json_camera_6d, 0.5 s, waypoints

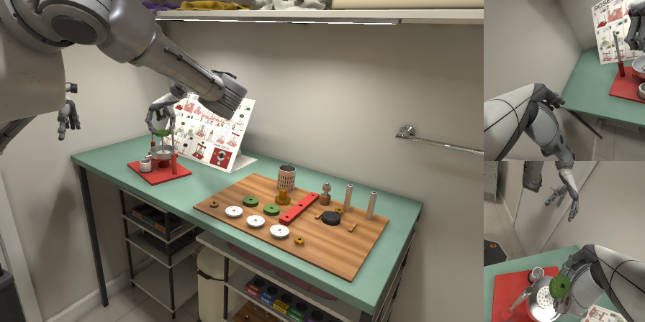R -298 -114 1187, -4 92 38, -99 -7 8, 43, tips 14 21 134, 26 79 135, 7 80 135, -11 46 60. L -581 -101 1073, -3 92 38, 17 38 -91, 104, tips 9 10 133, 25 -112 135, 6 -113 135, -11 -113 131. Base. Camera 1370, 3 -92 -38
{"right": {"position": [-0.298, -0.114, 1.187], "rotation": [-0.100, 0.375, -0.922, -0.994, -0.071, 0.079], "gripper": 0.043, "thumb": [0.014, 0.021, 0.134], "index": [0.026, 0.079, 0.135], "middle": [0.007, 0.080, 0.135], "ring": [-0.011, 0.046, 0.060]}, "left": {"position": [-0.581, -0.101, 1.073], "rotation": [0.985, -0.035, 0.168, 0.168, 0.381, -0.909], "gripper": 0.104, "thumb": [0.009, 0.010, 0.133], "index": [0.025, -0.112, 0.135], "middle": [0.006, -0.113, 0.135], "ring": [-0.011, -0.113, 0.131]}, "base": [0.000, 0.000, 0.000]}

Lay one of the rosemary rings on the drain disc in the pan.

{"right": {"position": [-0.299, -0.084, 1.200], "rotation": [-0.104, 0.374, -0.921, -0.994, -0.075, 0.082], "gripper": 0.029, "thumb": [0.015, 0.038, 0.130], "index": [0.025, 0.070, 0.133], "middle": [0.007, 0.071, 0.132], "ring": [-0.011, 0.045, 0.061]}, "left": {"position": [-0.581, -0.101, 1.073], "rotation": [0.985, -0.034, 0.168, 0.168, 0.382, -0.909], "gripper": 0.104, "thumb": [0.009, 0.010, 0.133], "index": [0.025, -0.112, 0.135], "middle": [0.006, -0.113, 0.135], "ring": [-0.011, -0.113, 0.131]}, "base": [0.000, 0.001, 0.000]}
